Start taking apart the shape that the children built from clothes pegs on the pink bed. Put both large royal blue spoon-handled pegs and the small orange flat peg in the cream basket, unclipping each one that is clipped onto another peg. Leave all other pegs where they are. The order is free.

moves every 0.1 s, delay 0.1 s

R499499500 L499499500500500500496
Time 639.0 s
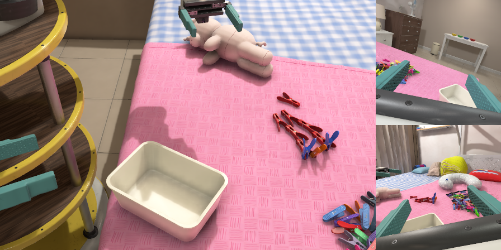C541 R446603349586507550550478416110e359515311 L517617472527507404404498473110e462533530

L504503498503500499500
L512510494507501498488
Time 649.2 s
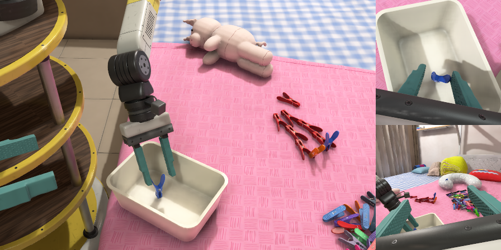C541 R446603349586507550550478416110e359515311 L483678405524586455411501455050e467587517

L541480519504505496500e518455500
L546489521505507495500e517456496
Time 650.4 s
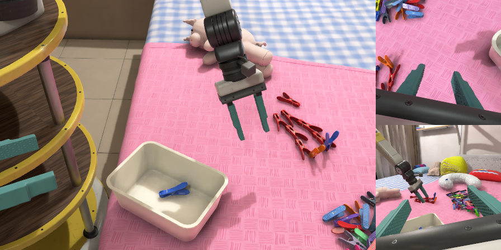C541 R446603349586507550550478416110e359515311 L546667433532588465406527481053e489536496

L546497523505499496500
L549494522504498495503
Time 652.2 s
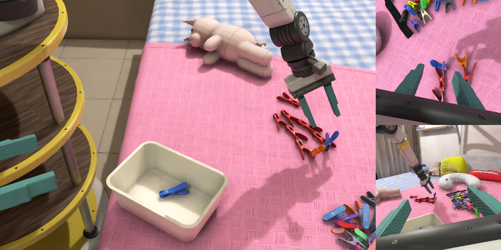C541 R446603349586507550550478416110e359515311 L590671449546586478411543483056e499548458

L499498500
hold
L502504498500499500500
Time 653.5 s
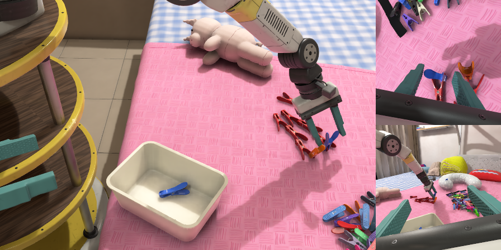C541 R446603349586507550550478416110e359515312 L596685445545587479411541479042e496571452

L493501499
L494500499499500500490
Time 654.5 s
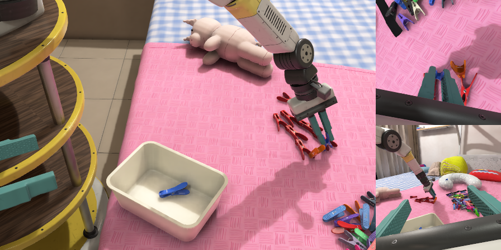C541 R446603349586507550550478416110e359515311 L593686444545587479411541479013e497568452

hold
L498495500
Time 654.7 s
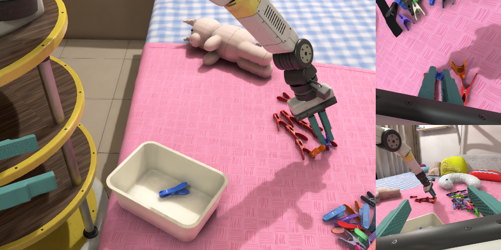C541 R446603349586507550550478416110e359515311 L593686444545587479411541479013e497568452

L498487501
L499480501
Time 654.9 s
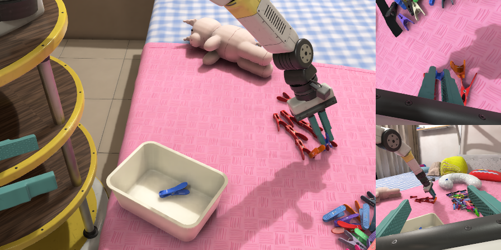C541 R447603349586507550550478416110e359515311 L593685444545587479411541479013e497565452

L499475500
L499472500
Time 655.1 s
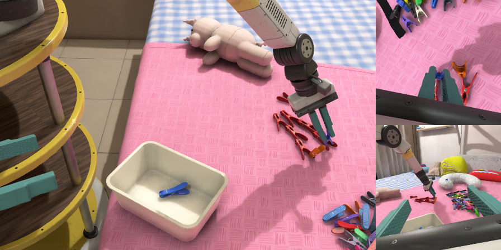C541 R446603349586507550550478416110e359515311 L593680444545587479411541479013e498559452

L499468501
L499470500
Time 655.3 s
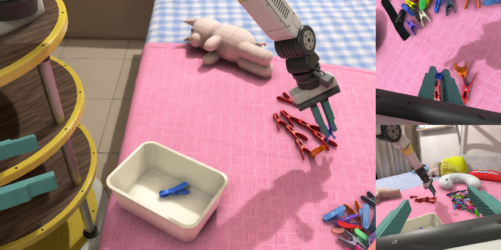C541 R446603349586507550550478416110e359515311 L593675444545587479411541479013e498556452

L499476500
L498485501
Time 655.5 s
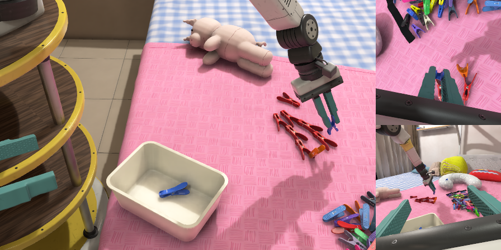C541 R446603349586507550550478416110e359515311 L593669444545587479411541479013e499549452

hold
L499498500
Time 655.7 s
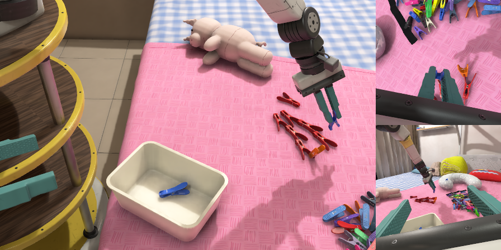C541 R446603349586507550550478416110e359515311 L593665444545587479411541479013e499546452

hold
hold
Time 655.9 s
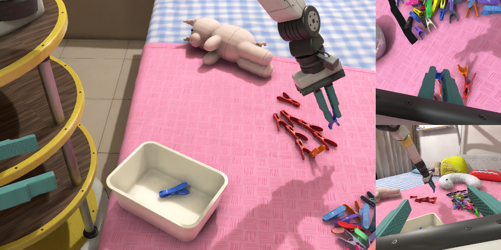C541 R446603349586507550550478416110e359515311 L593665444545587479411541479013e499546451

hold
hold
hold
L499498500
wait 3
L488496495499500501500e499490495
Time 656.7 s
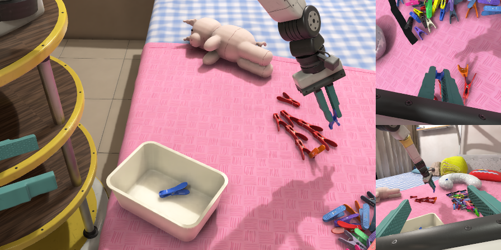C541 R446603349586507550550478416110e359515312 L593665444545587479411541479013e499546451

L475493488
L464490482498499501500
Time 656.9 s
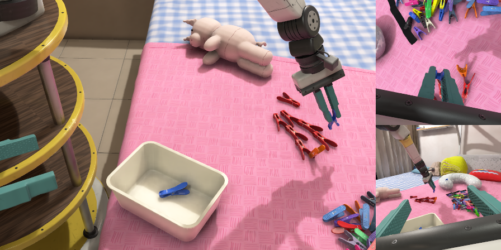C541 R447603349586507550550478416110e359515311 L590664443544587478411540479013e498540451

L456490479498498502500
L456491479497499503500
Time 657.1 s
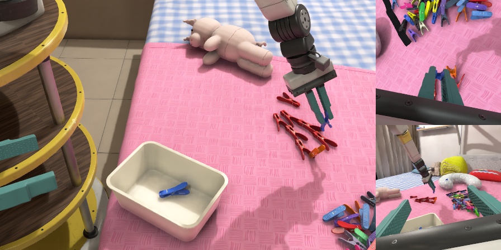C541 R446603349586507550550478416110e359515312 L582662438544587478411539477013e497531457

L459493480497500503500
L458494480496500504500
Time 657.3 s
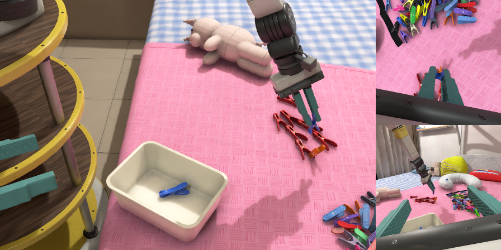C541 R446603349586507550550478416110e359515312 L573661434542587477410537476013e496527466

L454492478495501505500e491498546
L450493475494503505500e492499535
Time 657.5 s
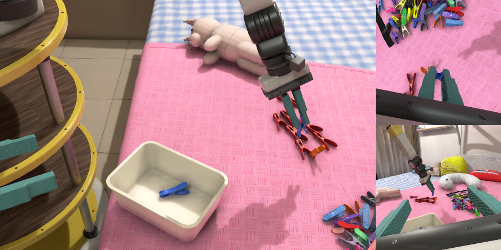C541 R446603349586507550550478416110e359515311 L566660431541588475410535475013e495527473

L448494473493503505500
L448495473493502506500
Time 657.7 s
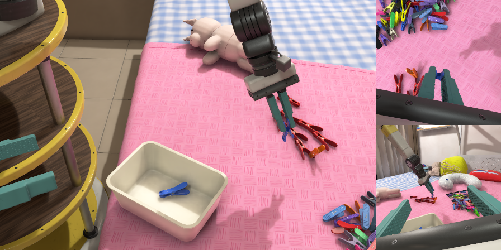C541 R446603349586507550550478416110e359515311 L556658425537588471408530476013e492527482

L448496474493502507500
L448498474493501507500
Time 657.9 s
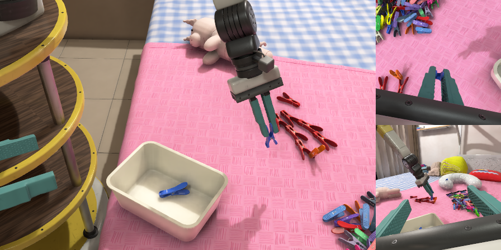C541 R446603349586507550550478416110e359515311 L544657419533588466406525476013e491528488

L449499475494496506500
L450499475494492506500
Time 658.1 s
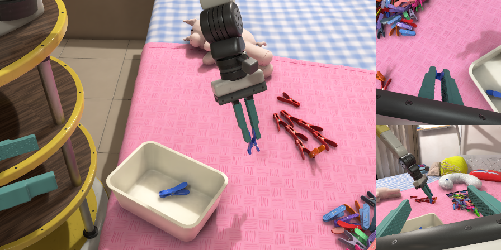C541 R446603349586507550550478416110e359515311 L533656413528588461405519475013e489530493

L451499475493491505500e493541524
L451503475493491505500e493547520
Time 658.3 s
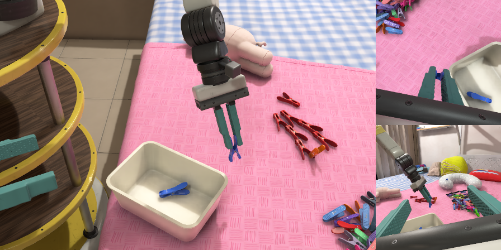C541 R446603349586507550550478416110e359515311 L519656406526587458406512467013e487542501

L453509476493490506500e493553514
L459519479494492506500e493557507
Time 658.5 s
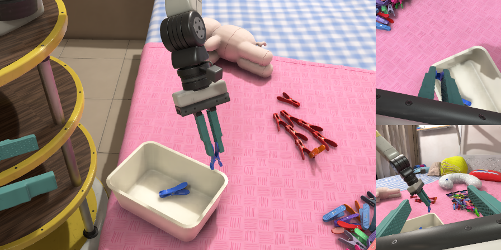C541 R446603349586507550550478416110e359515311 L509657401526586456409506460013e485553505

L470534485496496503500
L481543491498498501500
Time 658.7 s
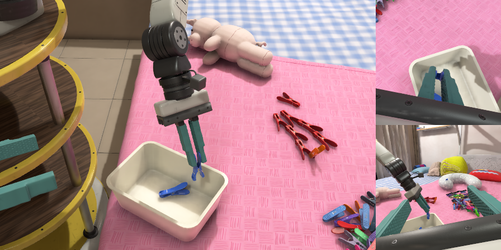C541 R446603349586507550550478416110e359515311 L502661398525585454411502455013e484559506

L489543496
L494537498
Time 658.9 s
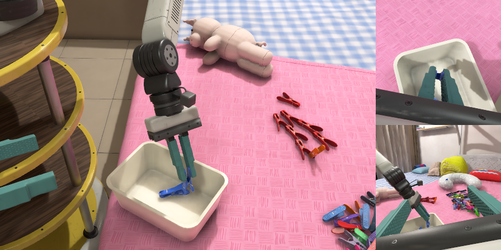C541 R446603349586507550550478416110e359515311 L498670395525585453411500454013e482571505

L498527500
L499517501500500500537
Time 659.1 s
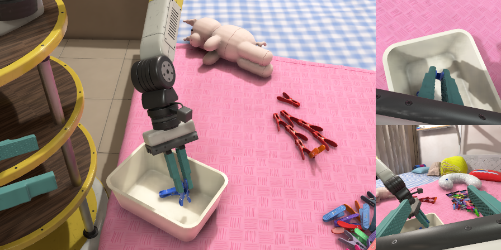C541 R446603349586507550550478416110e359515311 L496679395525585453411500454013e481579504

L499508501
hold
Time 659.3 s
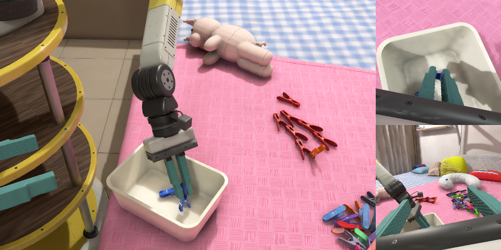C541 R446603349586507550550478416110e359515311 L496684395525585453411500454013e480582503

hold
hold
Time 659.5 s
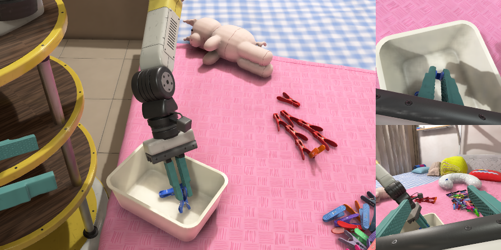C541 R446603349586507550550478416110e359515311 L496684395525585453411500454013e480582503

hold
hold
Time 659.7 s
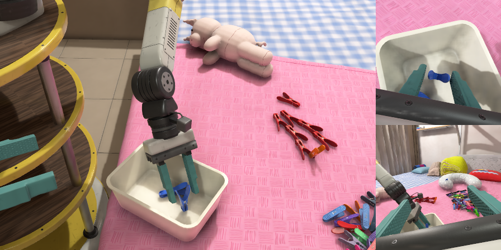C541 R446603349586507550550478416110e359515311 L496684395525585453411500454050e480582503

hold
hold
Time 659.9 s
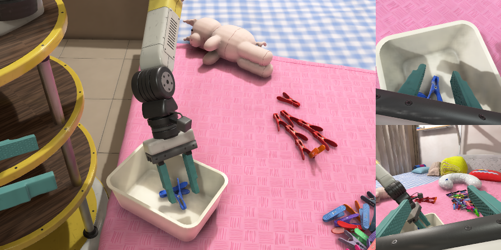C541 R446603349586507550550478416110e359515311 L496684395525585453411500454050e480582503

hold
hold
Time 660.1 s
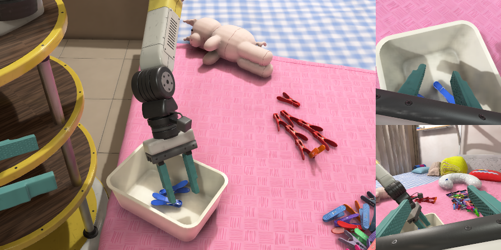C541 R446603349586507550550478416110e359515311 L496684395525585453411500454050e480582503

hold
L500499500
L501500500
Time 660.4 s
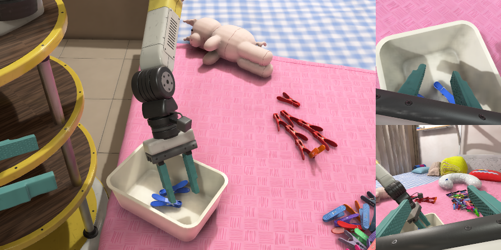C541 R446603349586507550550478416110e359515311 L496684395525585453411500454050e480582503

hold
hold
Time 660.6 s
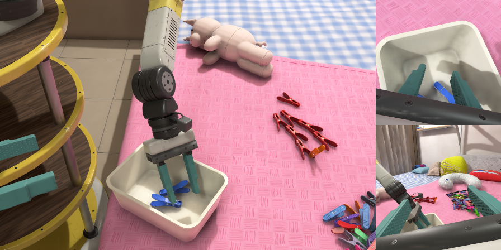C541 R446603349586507550550478416110e359515311 L497684395525585453411500454050e480582503

L502486502
L507474505e505478505
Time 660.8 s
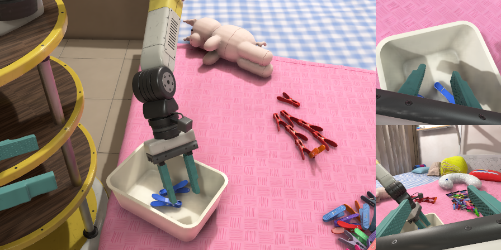C541 R446603349586507550550478416110e359515311 L497684395525585453411500454050e480582503

L519469512501499499500e506468507
L530471519502498498500
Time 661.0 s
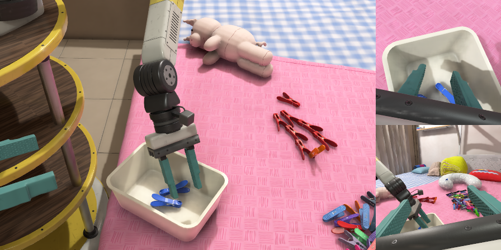C541 R446603349586507550550478416110e359515311 L499677396525585453412500453050e482573505

L539479524502499497500
L544490528502499497497
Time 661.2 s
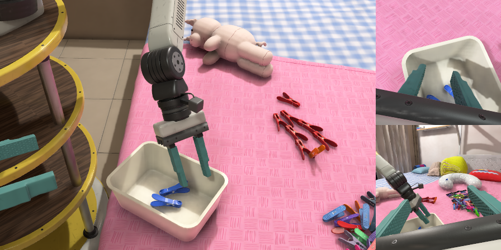C541 R446603349586507550550478416110e359515311 L507671401527585455412503452050e483565506

L546496529502498497500
L547497528502498497500e504478497
